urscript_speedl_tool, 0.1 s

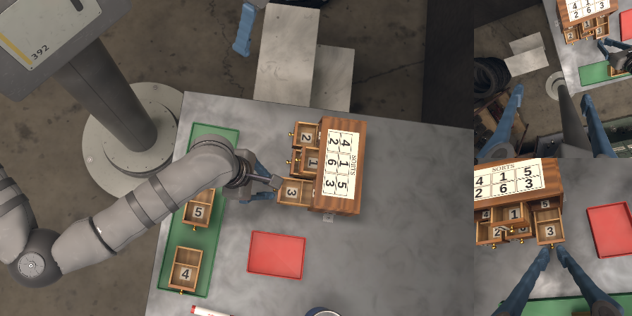R 74 980 140, 47 88 -7, -14 0 -99, 16. L 51 721 414, 0 100 0, -57 0 -82, 124. Camera 1860, 0 98 21, 100 0 0

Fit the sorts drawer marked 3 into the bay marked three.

speedl(in_tool([0.027, 0.001, 0.015, 0.00, 0.00, 0.00]), a=5) # right
rq_move(222) # right
speedl(in_tool([0.000, 0.000, 0.000, 0.00, 0.00, 0.00]), a=5) # left
rq_move(0) # left
